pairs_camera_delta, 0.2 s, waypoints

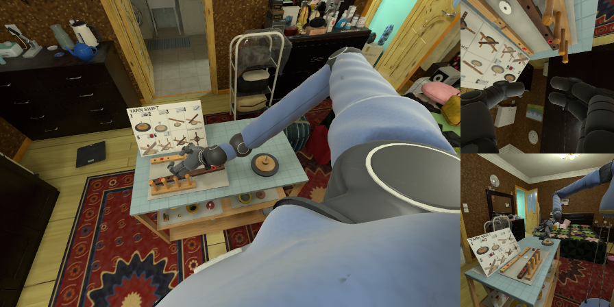R -246 28 849, -76 8 65, -35 79 -50, 43, tips 0 -34 159, 15 32 160, -15 32 160. Base. Head -34 52. Camera 941, 0 -61 -80

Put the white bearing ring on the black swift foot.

position x=+27 y=-8 z=+45 rotation rx=-11.6 ry=+5.7 rz=+5.1 grip=+1 thumb thumb_x=+0 thumb_y=+0 thumb_z=+1 index index_x=+0 index_y=+0 index_z=+0 middle middle_x=+0 middle_y=+0 middle_z=+0 | base forward=+0 left=+0 turn_left=+0.0
